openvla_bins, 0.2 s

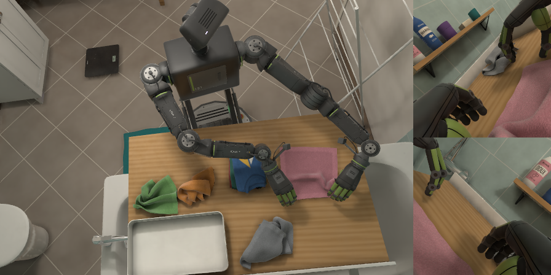R 336 239 1339, 31 66 68, 41 55 -72, 51, tips 15 14 124, 21 80 125, 4 79 125, -12 80 122, -28 82 109. L 525 214 1326, -16 64 75, 61 -54 58, 51, tips 15 -14 124, 21 -80 126, 4 -79 125, -12 -80 122, -27 -82 109. Base. Camera 2248, -11 -37 -92

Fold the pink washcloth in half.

128 126 123 131 127 128 135 128 128 128 128 128 128 128 128 128 128 128 128 128 128 128 132 126 122 131 128 122 134 128 128 128 128 128 128 128 128 128 128 128 128 128 128 128 128 128 128
